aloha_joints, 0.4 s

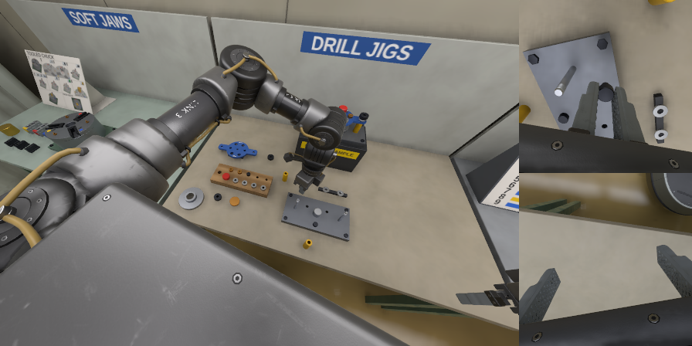R joints 112 72 -120 130 -79 -1 115, 361 -441 170, 0 0 -100, -51 86 0, 110. L joints 93 3 -112 92 -68 3 73, 491 36 101, 0 0 -100, 96 -27 0, 17. Torso joints 777. Base. Head 27 54. Camera 116 32 664, 52 27 -81, 45 -89 0
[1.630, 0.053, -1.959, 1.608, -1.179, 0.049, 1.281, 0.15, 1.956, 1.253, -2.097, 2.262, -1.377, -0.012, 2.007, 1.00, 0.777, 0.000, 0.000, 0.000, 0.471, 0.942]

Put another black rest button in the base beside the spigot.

[1.573, -0.188, -1.913, 1.338, -1.229, 0.084, 1.459, 0.00, 1.957, 1.253, -2.097, 2.263, -1.377, -0.012, 2.008, 1.00, 0.777, 0.000, 0.000, 0.000, 0.471, 0.942]
